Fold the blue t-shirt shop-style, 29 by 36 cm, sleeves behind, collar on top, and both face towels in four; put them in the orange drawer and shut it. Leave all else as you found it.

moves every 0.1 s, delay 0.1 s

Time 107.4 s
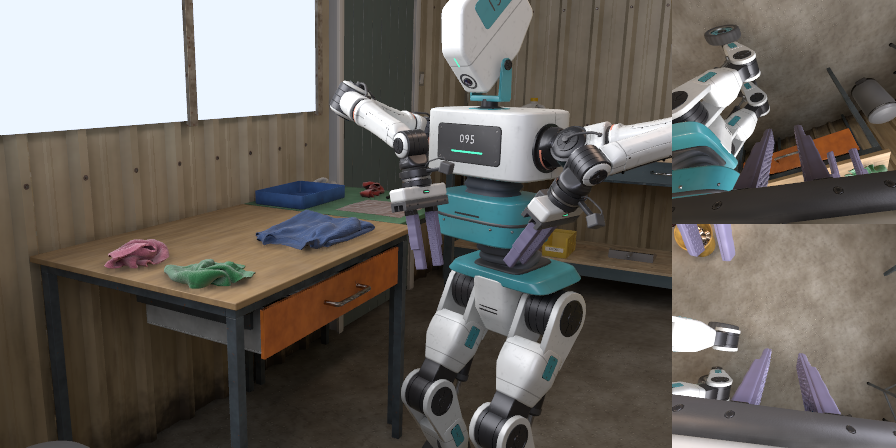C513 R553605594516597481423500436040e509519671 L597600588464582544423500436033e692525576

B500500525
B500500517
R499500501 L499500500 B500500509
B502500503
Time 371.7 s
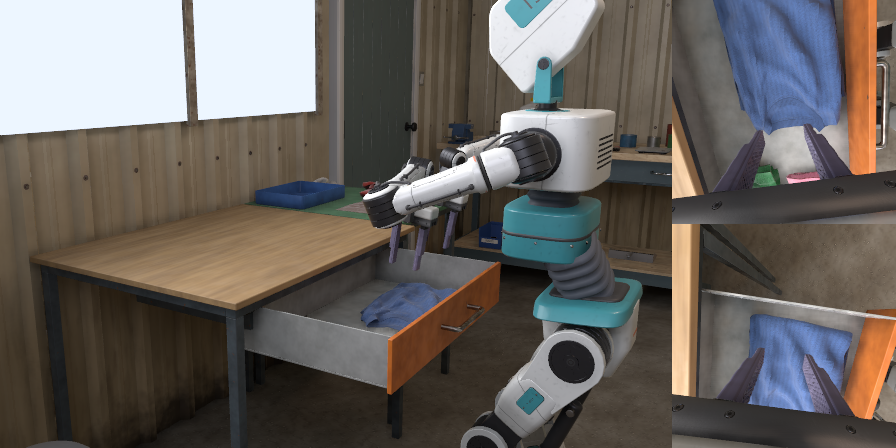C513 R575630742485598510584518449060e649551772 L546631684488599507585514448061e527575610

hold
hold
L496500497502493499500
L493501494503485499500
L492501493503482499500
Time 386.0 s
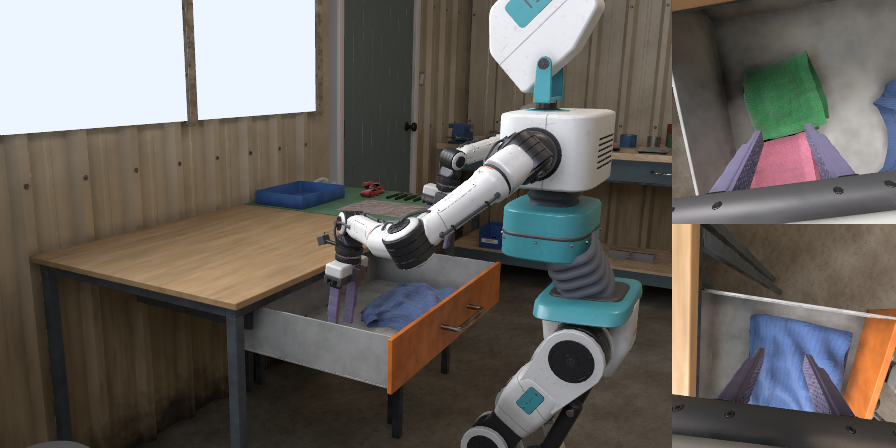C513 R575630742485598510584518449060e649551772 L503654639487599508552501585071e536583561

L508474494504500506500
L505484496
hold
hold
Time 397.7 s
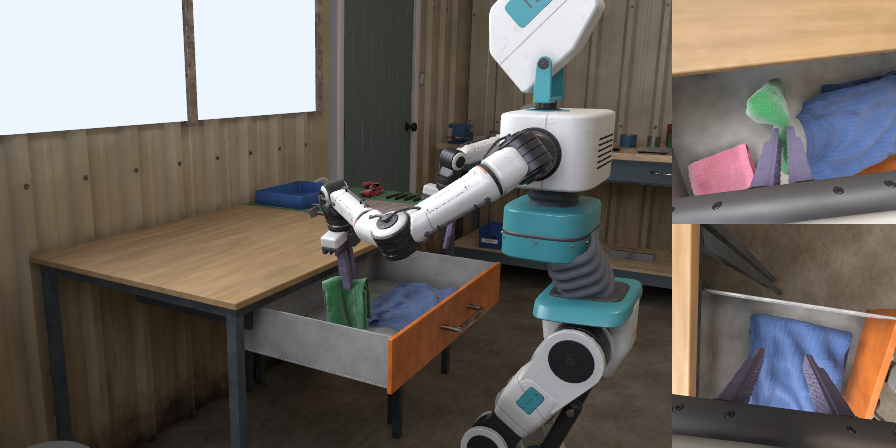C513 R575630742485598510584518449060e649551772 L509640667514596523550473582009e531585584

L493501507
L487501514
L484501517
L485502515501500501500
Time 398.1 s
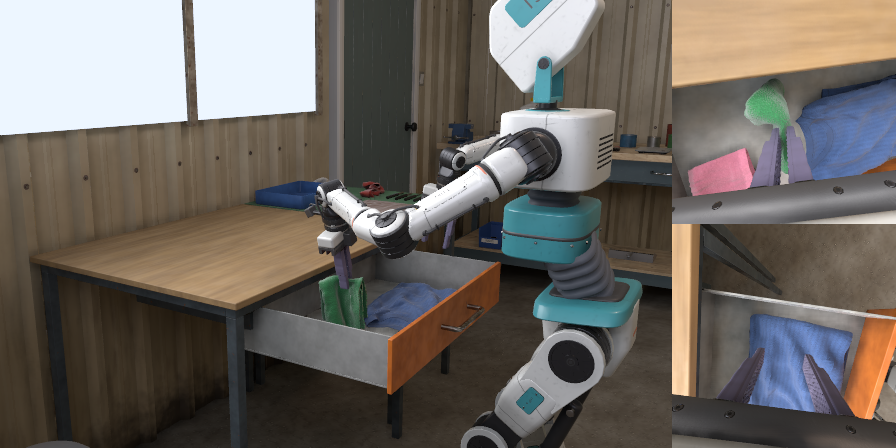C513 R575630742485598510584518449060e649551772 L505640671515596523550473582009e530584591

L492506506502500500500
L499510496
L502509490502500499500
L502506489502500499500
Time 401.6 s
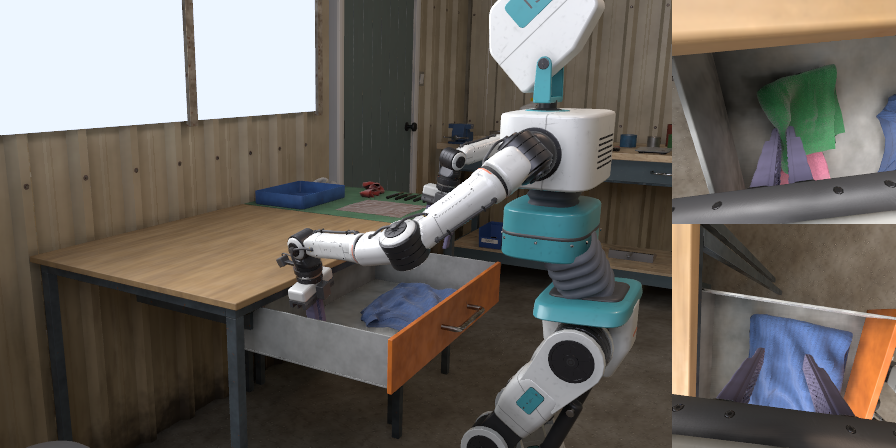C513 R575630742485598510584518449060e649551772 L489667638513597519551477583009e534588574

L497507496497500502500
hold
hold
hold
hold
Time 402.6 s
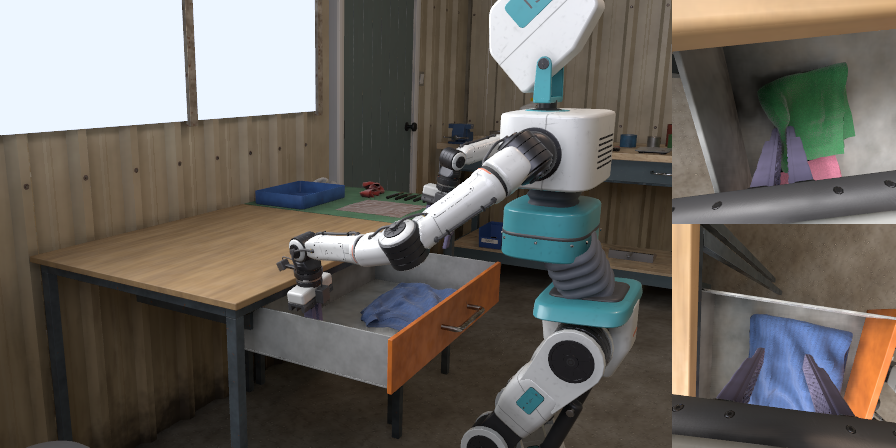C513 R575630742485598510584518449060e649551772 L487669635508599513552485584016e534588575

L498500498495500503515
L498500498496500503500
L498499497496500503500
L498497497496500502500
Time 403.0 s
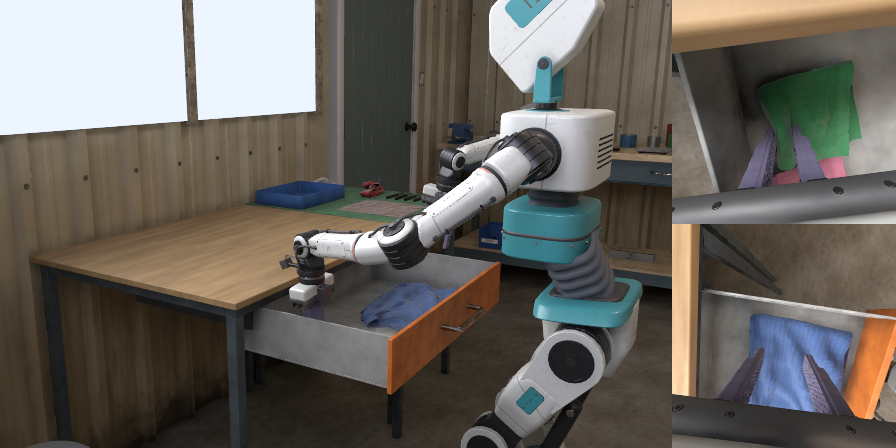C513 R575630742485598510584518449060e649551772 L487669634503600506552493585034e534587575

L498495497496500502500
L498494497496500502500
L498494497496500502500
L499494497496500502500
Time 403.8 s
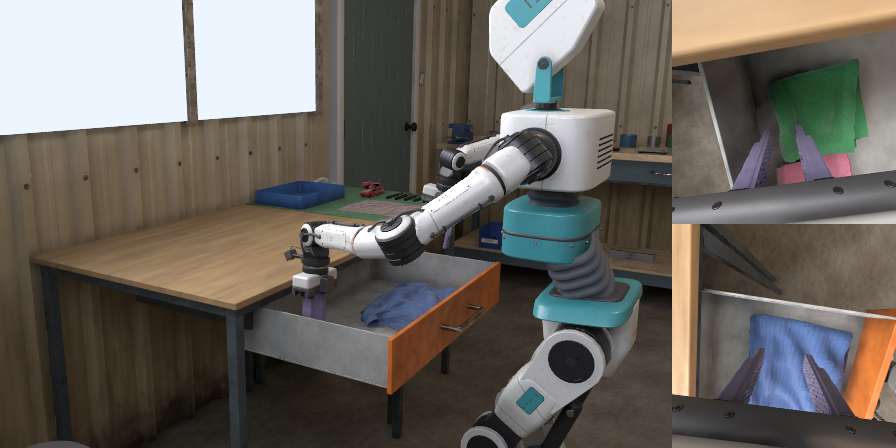C513 R575630742485598510584518449060e649551772 L486662632497600495552505585034e532585575

L503480501500500500512
L512477500502500501500
L521475500504500503524e503491474
L525475500505500503500
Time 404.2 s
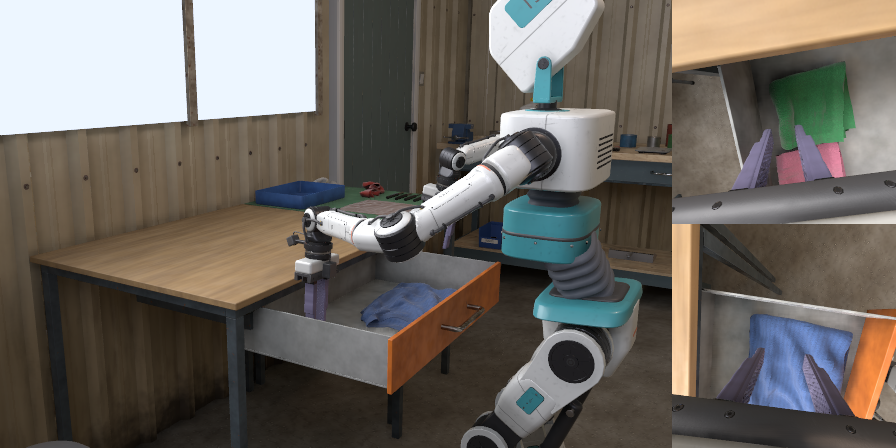C513 R575630742485598510584518449060e649551772 L489652633495600498552504585034e532581568

L525474501505500503536
L524474501505500503500
L523476500505500503500
L514485500
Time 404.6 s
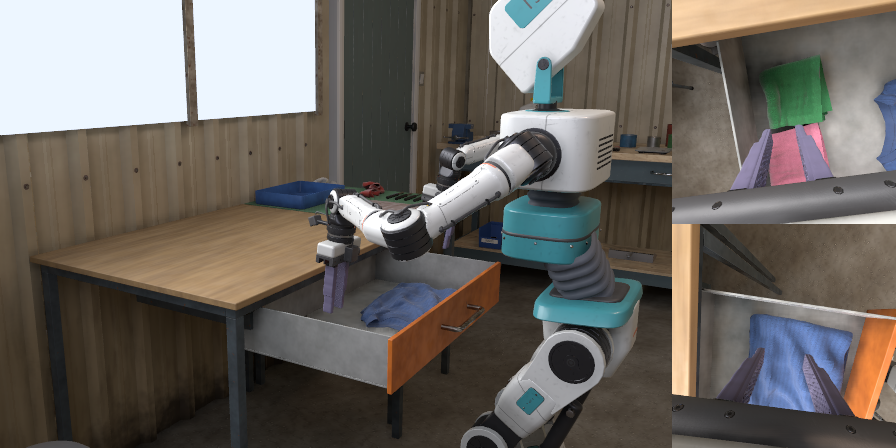C513 R575630742485598510584518449060e649551772 L500640633489599505552501586057e535578558

L505496500
hold
hold
hold
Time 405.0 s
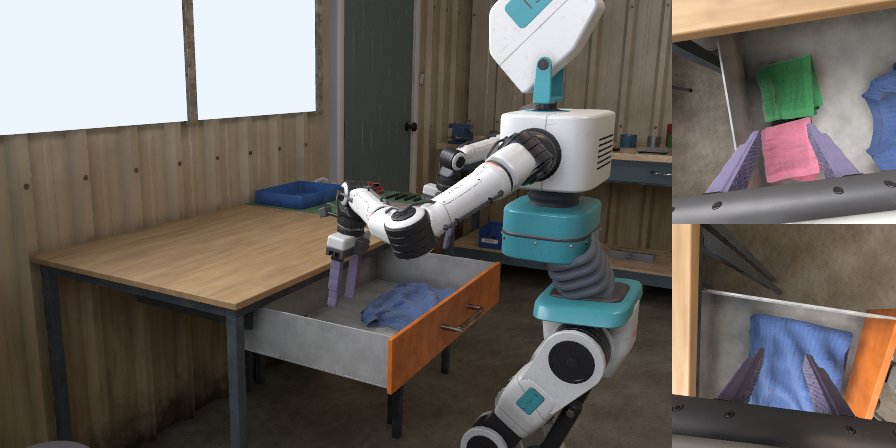C513 R575630742485598510584518449060e649551772 L503638633488599507552500586070e535577557

hold
R505499480499500499497 L503493496500498500500
R510498460498501498500 L506486492500496499500
R512497453499501498500 L507483490500495498500
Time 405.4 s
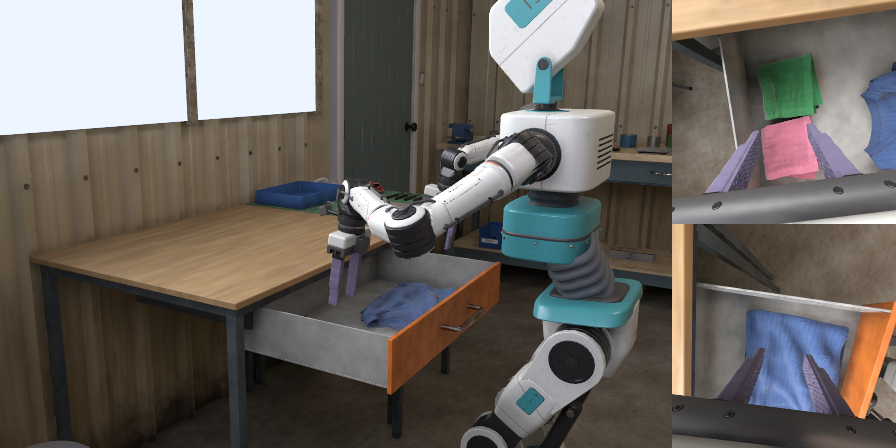C513 R577629733487599509584516448060e646552771 L504635631489599507549500587070e536576556

R511498453498500498500e475500494 L507483491500494498500
R512498454498500498500 L507483490499494498500
R512498454498500497488 L507483490500495498500
R512498453498500497500 L507483491500495498500
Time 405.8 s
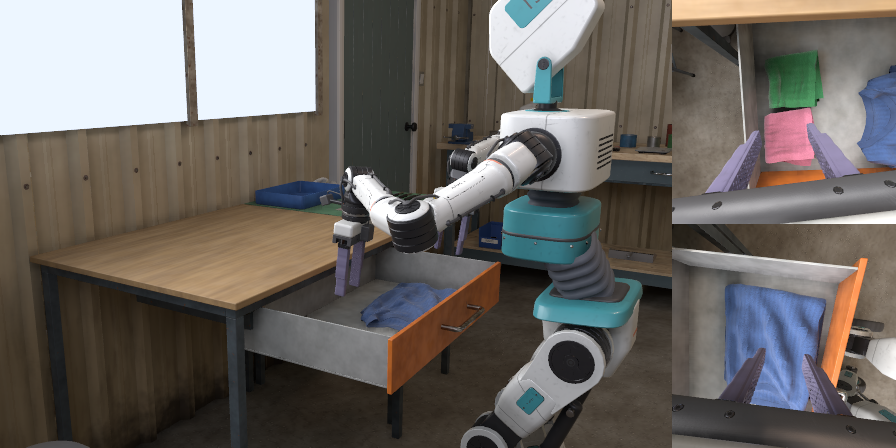C513 R582628713490599507584513448045e634553768 L507627627491599506542498591070e536572552

R512499453498500498496 L507483490499494498500
R511504453498500498500 L508483487499494498500
R510510452498499498496 L509482484499493497500
R510513452498499498500 L510482484498492496500
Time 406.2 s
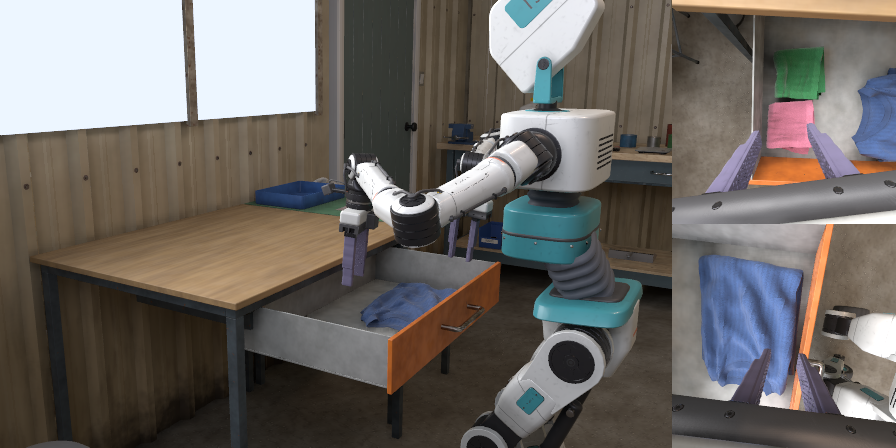C513 R587630692493600505585509448037e618558759 L511619621494600504532498595070e537568549

R510514452498500498495 L510481484498492496500
R510513452498500498500 L510481483498493496500
R510514455499500498500 L509482483498493496500
R507520470499500498500e484515476 L507486486499493498500
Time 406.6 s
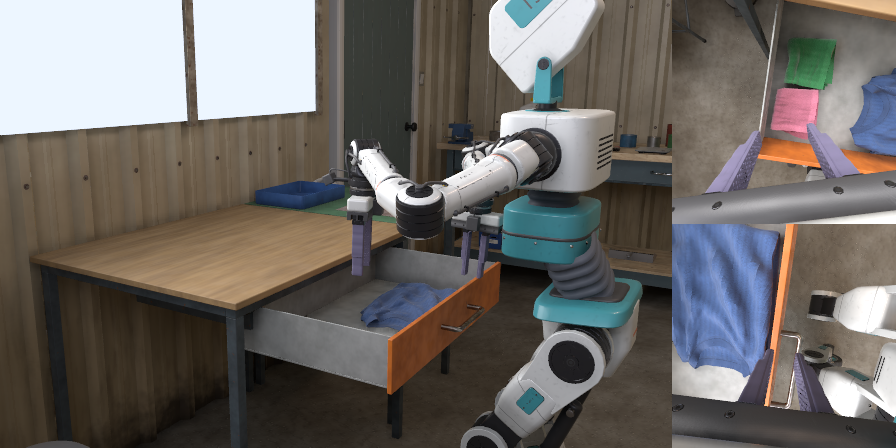C513 R592636671496600503585505448032e603566743 L515611614499600501521500598070e538563545

R503525486 L505490490500494499500
R502528494498500499500 L505492492500495499500
R502526496 L504493492499495500500
R501516498 L502496494
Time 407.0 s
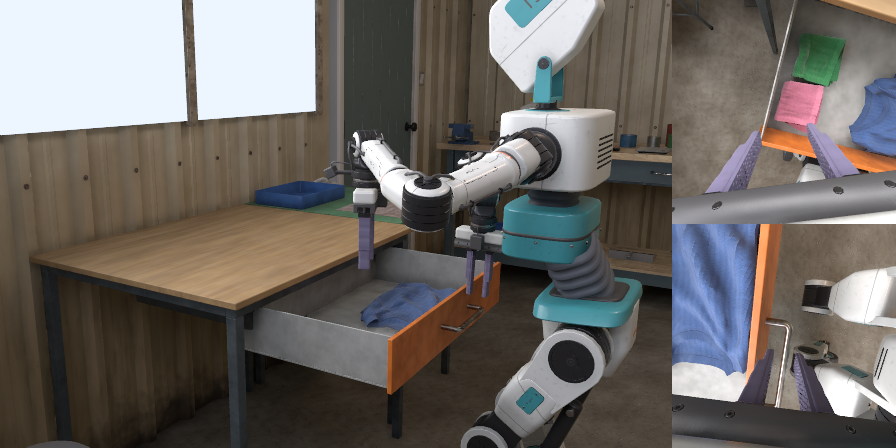C513 R593648667498600502585503447032e603573740 L517607610500600500512500599070e541560541

L501498498500499500500
hold
hold
hold
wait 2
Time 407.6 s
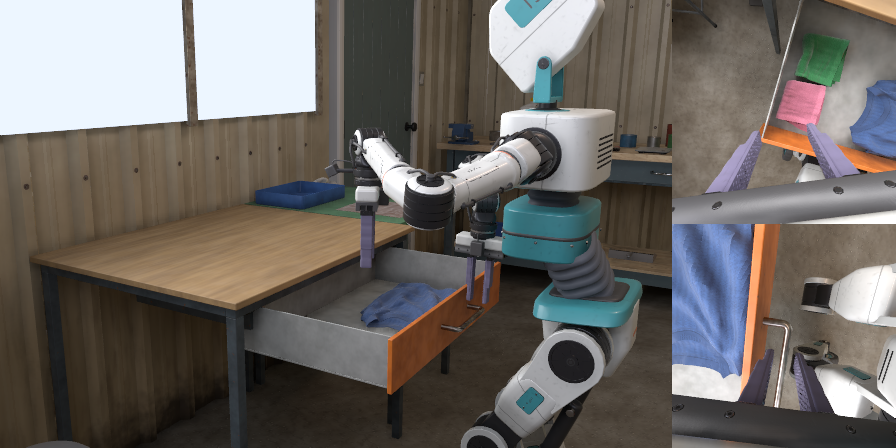C513 R593649666497600501585503448032e603573740 L517607609500600500512500599070e541559541

R500499500
hold
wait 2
R500510500
R500520500
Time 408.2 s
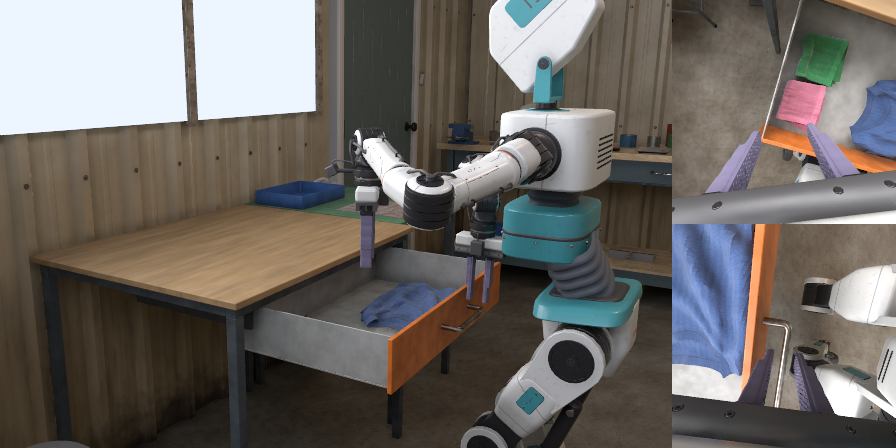C513 R593649666497600501585503448032e603574740 L517607609500600500512500599070e541559541

R499523501
R499522500
R499522500
R500521500
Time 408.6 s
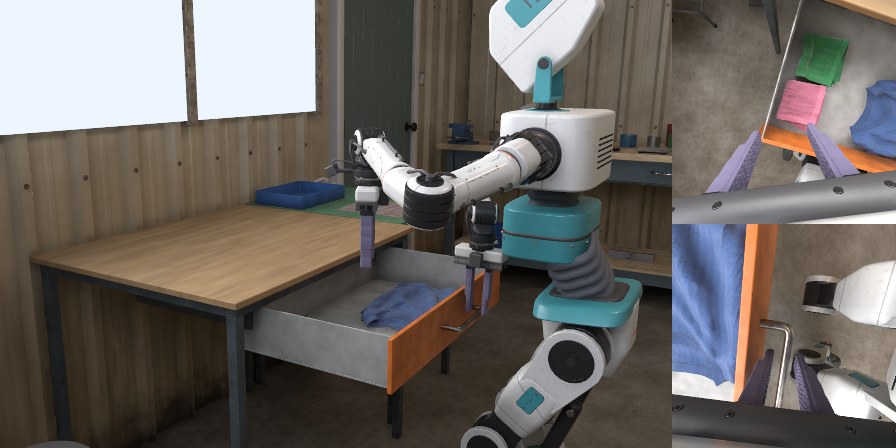C513 R593659666498600502585503448032e605579738 L517607609500600500512500599070e541559541

R500512501
R500504500
hold
R500500500501500500468
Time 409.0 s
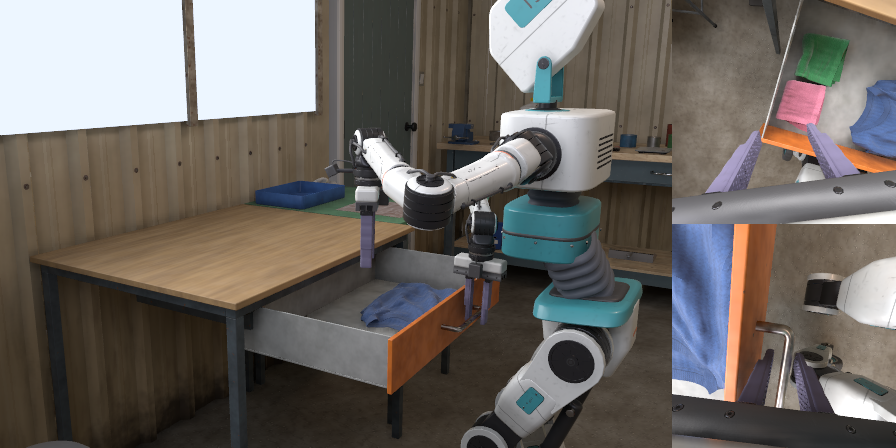C513 R593664667498600501585503448032e606580738 L517607609500600500512500599070e541559541

hold
hold
hold
R499499501500500501500
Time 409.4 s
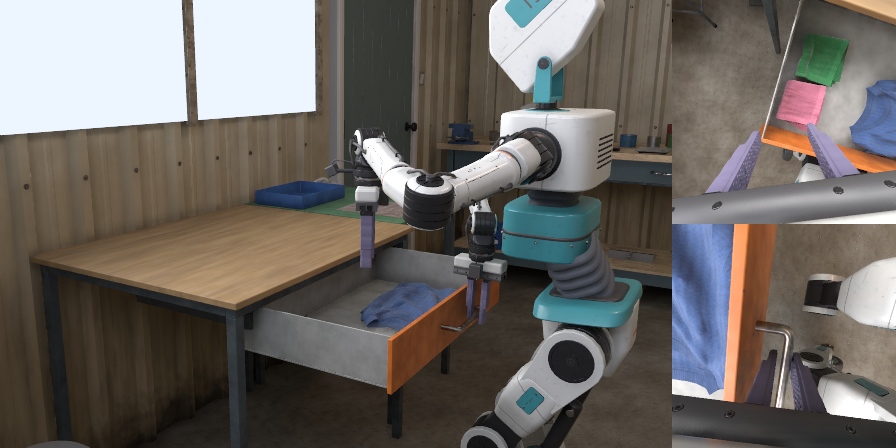C513 R593664666498600502585503448014e605581738 L517607609500600500512500599070e541559541

hold
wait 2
R498499501
R495499503
R491499505499500501500
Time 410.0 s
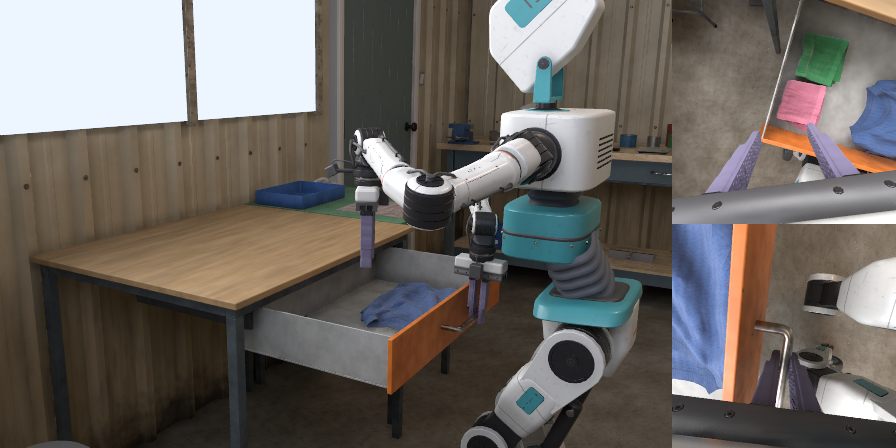C513 R593664666498600502585503448014e605580738 L517607609499600500512500599070e541559541

R486499508
R480499512
R474499516
R472499517502501503500
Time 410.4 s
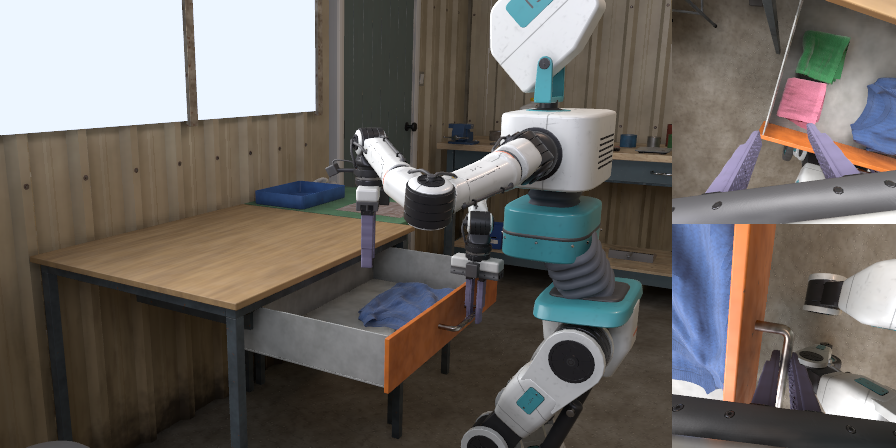C513 R589664668499600500586501448014e606579740 L518606609499600500512500599070e541559541

R471499518503501505500
R469499519504501507500
R468499519504501507500
R469499519504501507500
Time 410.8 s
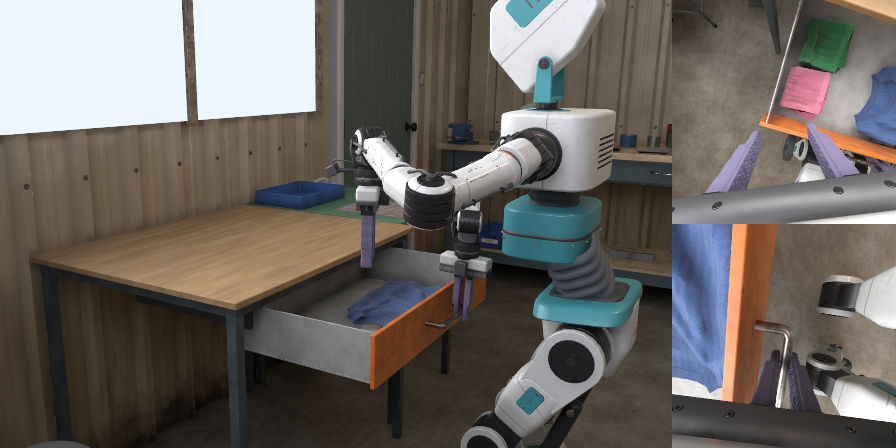C513 R581664674495600503585506448014e606577741 L518606609499600500512500599070e541559541

R469499519505501508500
R469499519505501508500
R469499519505501508500
R470499518505501508500
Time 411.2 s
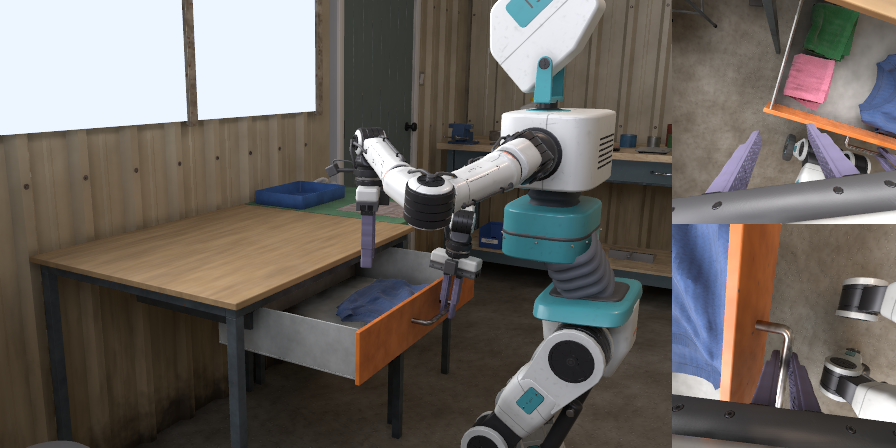C513 R573664679487599507585515449014e605575742 L518607609499600500512500599070e541559541

R469499519505501508500
R470499518505501508500
R469499519505501509500
R469499519505501509500
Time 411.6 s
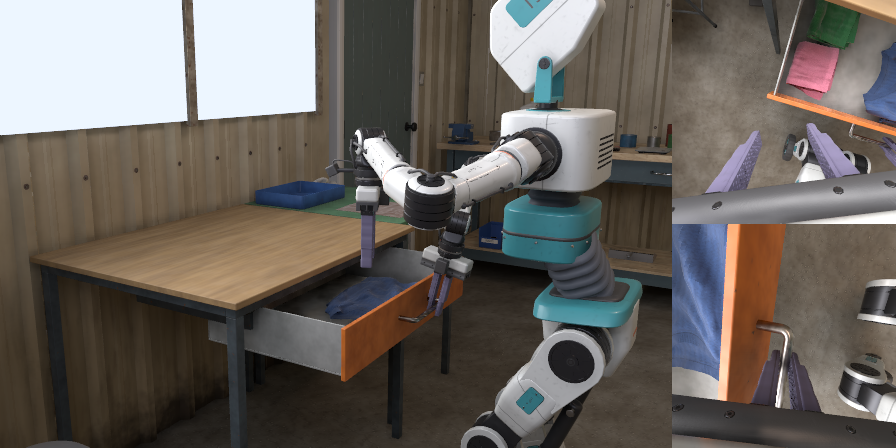C513 R565664684479597512583524450014e605574742 L518606609499600500512500599070e541559541

R469499519505501508500
R470499519505501508500
R470499518505501509500
R470499518505501509500
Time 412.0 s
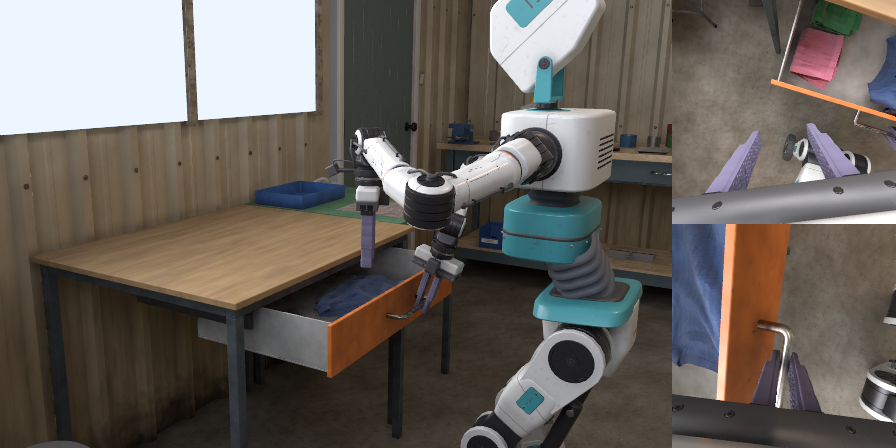C513 R556664689471594517581534451014e605574741 L518606609499600500512500599070e541559541

R469499518505501508500
R470498518505500508500
R470498518505500509500
R470498518505500509500
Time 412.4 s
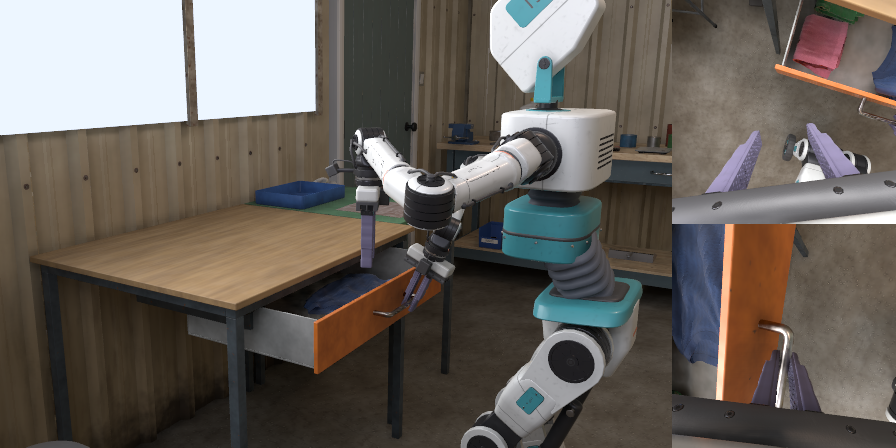C513 R548664694463590523577544453014e604574741 L518607609499600500512500599070e541559541

R470498518504500508500
R470498518504500508500
R470498518505501509500
R470498518505501509500
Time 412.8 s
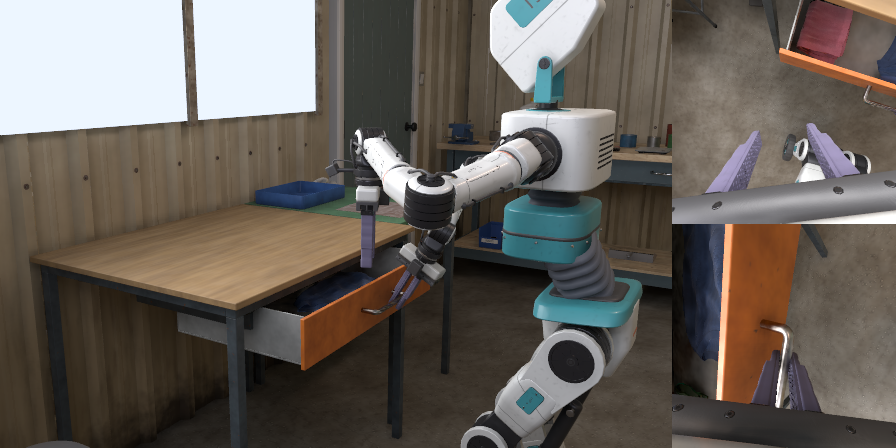C513 R539663700455585527573553456014e604575740 L518606609499600500512500599070e541559541

R471498518505501508500
R471497518505501508500
R471497517505500508500
R472497517505500508500
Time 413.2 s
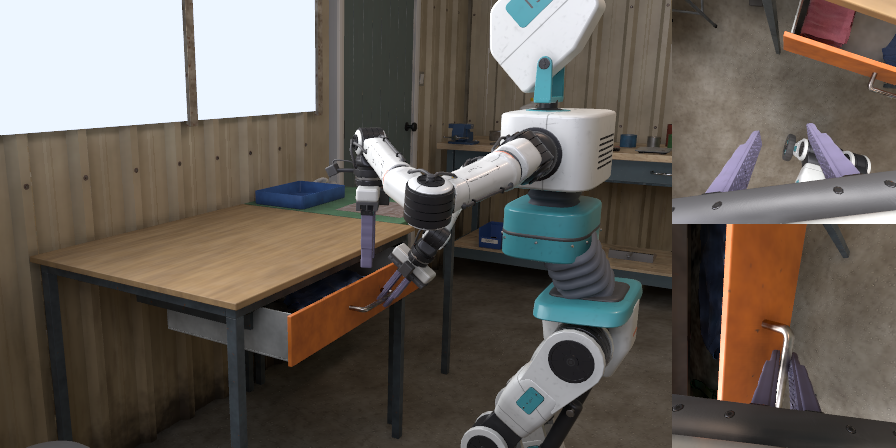C513 R530663705447579532567561459014e603576739 L518606609499600500512500599070e541559541

R474497516504500508500
R476497514504500507500
R478497513504500506500
R480497512503501506500
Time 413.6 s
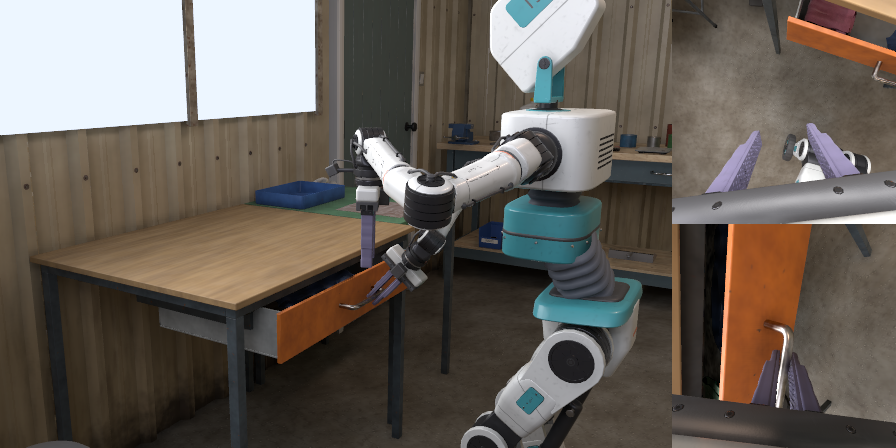C513 R524663709442573535563568462014e603577737 L518606609499600500512500599070e541559541

R482497511503500505500 L499501500
R485497509
hold
hold
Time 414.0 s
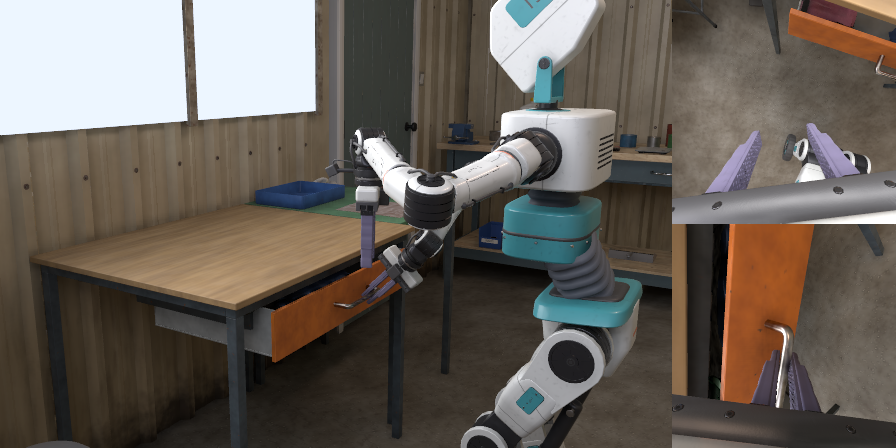C513 R521663710440571536561571463014e603578737 L517607609499600500512500599070e541559541

hold
R490498506
R488498507
R487498508
R487498508
R487498508
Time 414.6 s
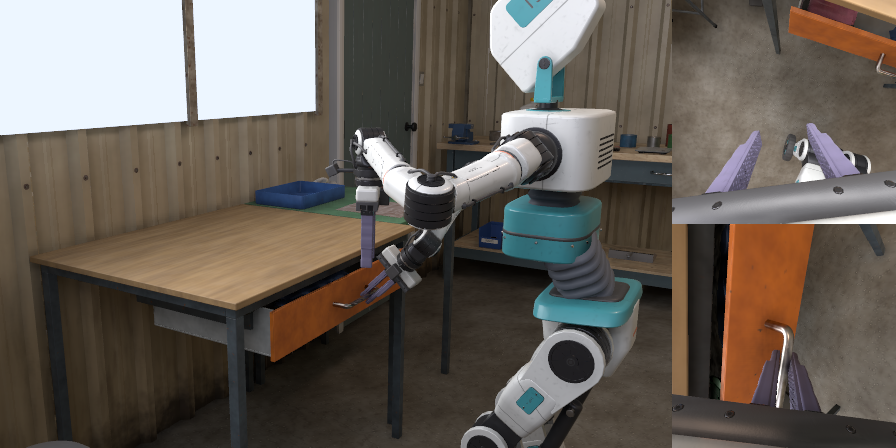C513 R520663711440571536561571463014e603577736 L518607609499600500512500599070e541559541

R487498507
R487498507
R487497508
R487497508
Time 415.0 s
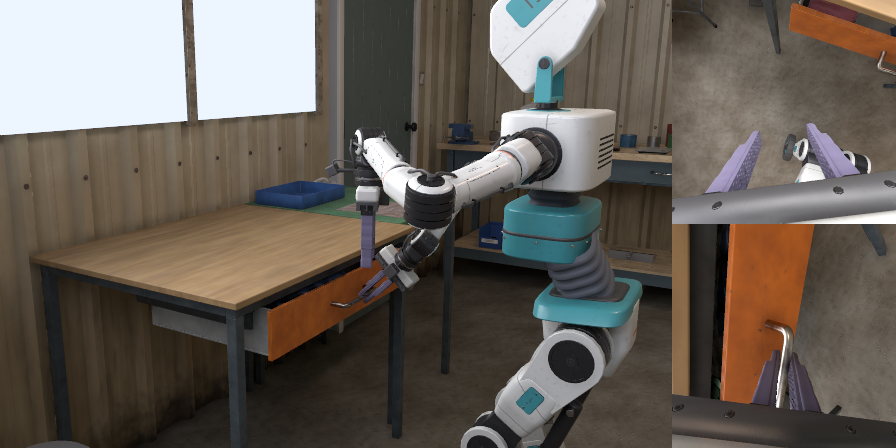C513 R519663712440571536561571463014e602577736 L518607609499600500512500599070e541559541

R487497508
R487497508
R487497508
R487497508
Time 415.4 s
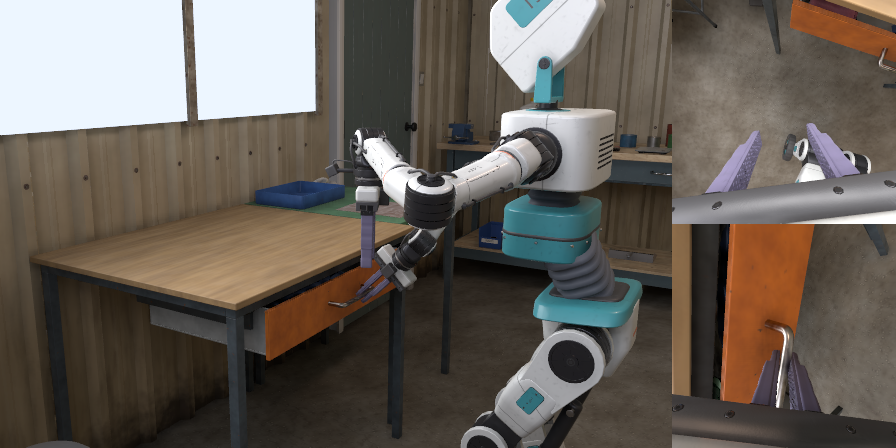C513 R517663713440571536561571463014e602577736 L518607609499600500512500599070e541559541

R487497508
R487497508
R487497508
R487497508
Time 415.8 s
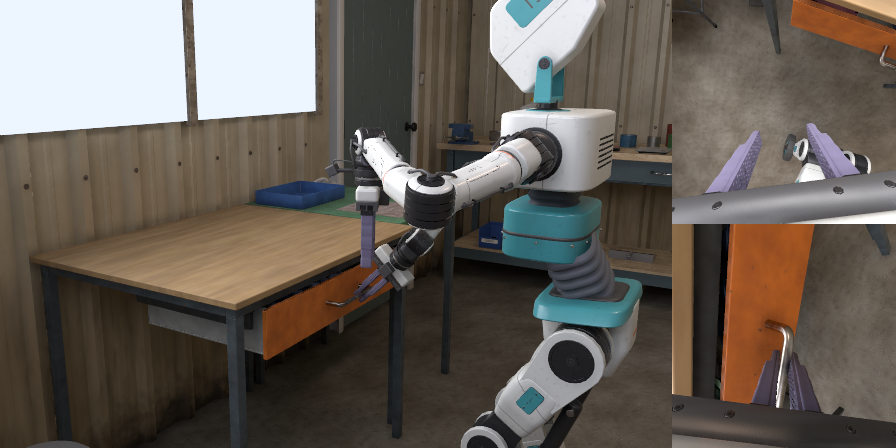C513 R515663714440571536561571463014e602577735 L517607609499600500512500599070e541559541

R487497508
R487497508
R487497508
hold
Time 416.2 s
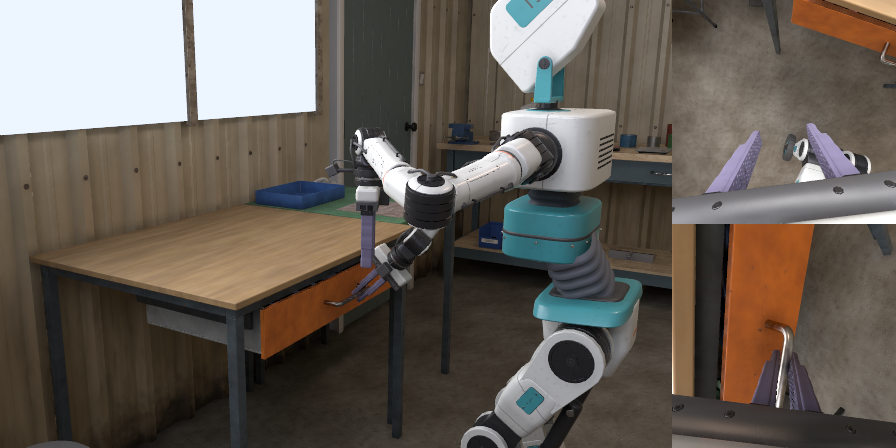C513 R514663715440571536561570463014e602577735 L518606609499600500512500599070e541559541

R499501500500500500500
hold
R499501500
hold
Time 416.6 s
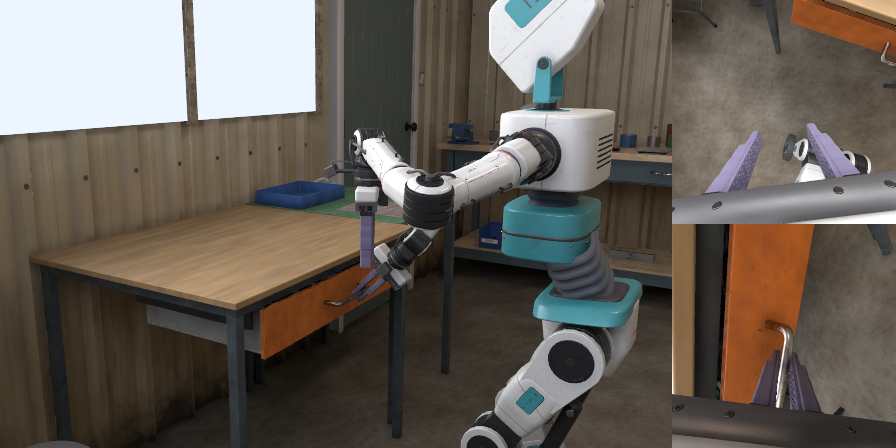C513 R514663715440571536561570463014e602577735 L517607609500600500512500599070e541559541

hold
R500500500
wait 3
R500500500500500500508
hold
R500500500500500500510
